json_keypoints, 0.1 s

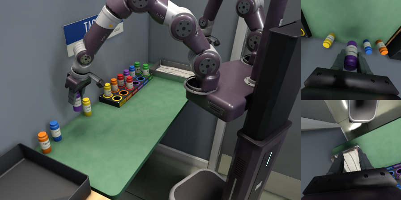R 361 -162 150, 0 0 -100, -17 98 0, 44. L 377 573 170, 31 15 -94, -42 91 1, 36. Base. Camera -466 854 706, 66 -52 -54, -61 -79 2
{"right": {"points": [361.3, -162.3, 269.8, 366.7, -194.1, 149.8, 355.5, -130.7, 149.7]}, "left": {"points": [340.4, 555.3, 282.6, 365.4, 598.7, 170.0, 389.2, 547.9, 169.7]}, "base": [0.0, 0.0, 0.000]}

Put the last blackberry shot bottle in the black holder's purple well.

{"right": {"points": [361.1, -162.5, 269.8, 366.6, -194.2, 149.8, 355.4, -130.8, 149.8]}, "left": {"points": [364.4, 516.5, 284.6, 390.5, 557.3, 171.8, 412.4, 510.4, 171.8]}, "base": [-0.1, -0.1, 0.000]}
